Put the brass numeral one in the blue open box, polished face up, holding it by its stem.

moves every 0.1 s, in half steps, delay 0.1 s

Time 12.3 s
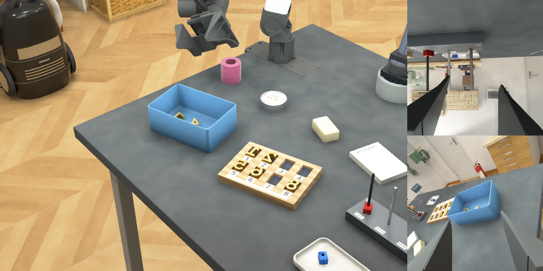C537 R489675566474530408410526534075 L589682436430549449547478415075

hold
R506494489510486508500
R514486473528466523493
R523480455543444539500
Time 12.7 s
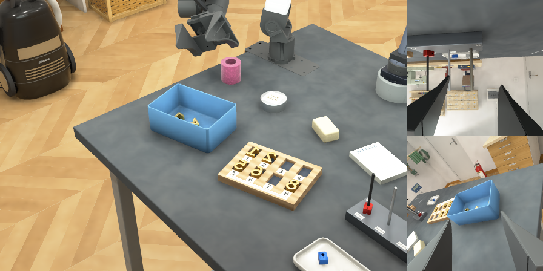C537 R489675566474530408410526534075 L589682436430549449547478415075

R530480441555428552491
R542488432559420560500
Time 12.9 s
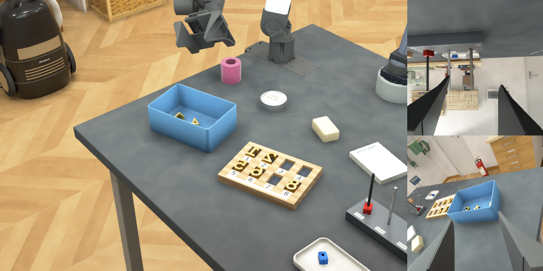C537 R490672562484537408404514523059 L589682436430549449547478415075

R551498429562416563490
R549504431560416569500
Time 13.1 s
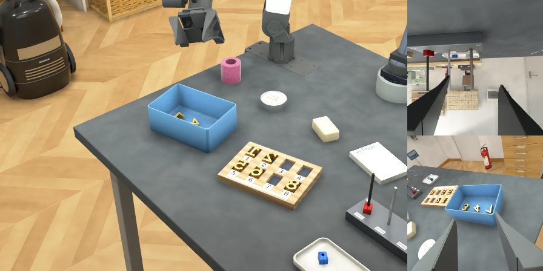C537 R493671556496547412400498504050 L589682436430549449547478415075

R537508433558416579489
R530516434553416581500
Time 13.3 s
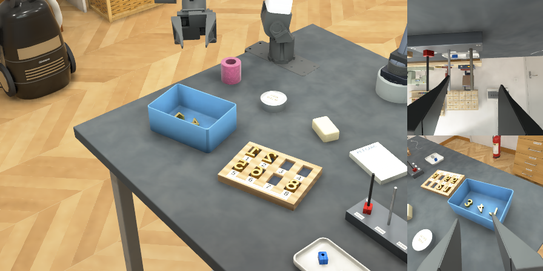C537 R496670551504555416402487487049 L589682436430549449547478415075

R527526433550416578489
R526534429549416575500
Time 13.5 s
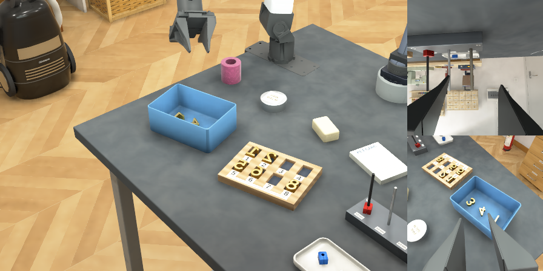C537 R499670544509565424411471465038 L589682436430549449547478415075

R525540426547418577492
R526538422541418579500
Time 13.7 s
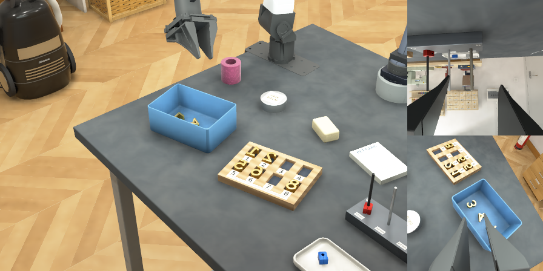C537 R503671536512576436431460439019 L589682436430549449547478415075

R526530422534418587495
R521526420528416591500
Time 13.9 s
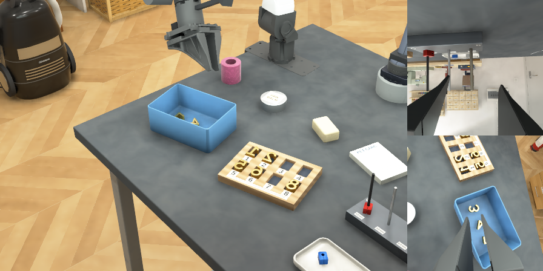C537 R507673529512583445453456423014 L589682436430549449547478415075

R516528421525416594500
R511532419520416597500
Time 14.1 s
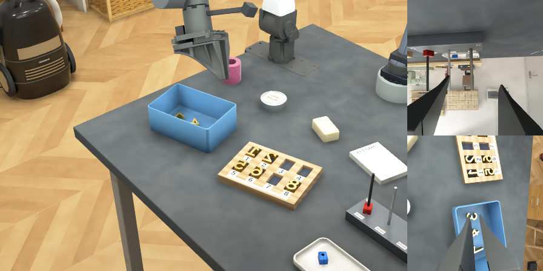C537 R511674523507588452479454414014 L589682436430549449547478415075

R502534418517418598500
R499546421515416599500
